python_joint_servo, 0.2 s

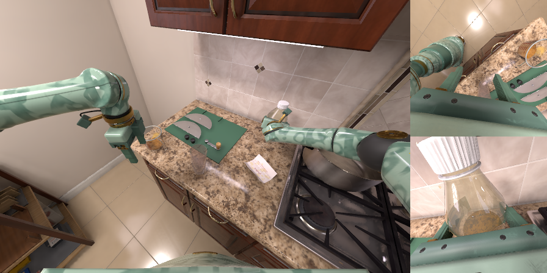R joints 79 35 -111 68 24 -69 -45, 686 -373 139, 82 -45 -34, -49 -87 -1, 91. L joints 96 52 -91 117 129 -111 10, 400 221 245, 0 0 -100, 100 -1 0, 70. Torso joints 463. Base. Head 0 45. Camera 113 0 593, 71 0 -71, 0 -100 0
right.servo_j([1.374, 0.609, -1.941, 1.190, 0.422, -1.197, -0.793])
right.gripper.move(0.091)
left.servo_j([1.676, 0.905, -1.583, 2.038, 2.251, -1.937, 0.182])
left.gripper.move(0.070)
torso.move(0.463)
base.move(0.000, 0.000, 0.000)
head.move(0.001, 0.785)

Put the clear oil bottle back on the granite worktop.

right.servo_j([1.319, 0.499, -1.934, 0.944, 0.446, -1.131, -0.801])
right.gripper.move(0.082)
left.servo_j([1.675, 0.907, -1.582, 2.040, 2.251, -1.936, 0.182])
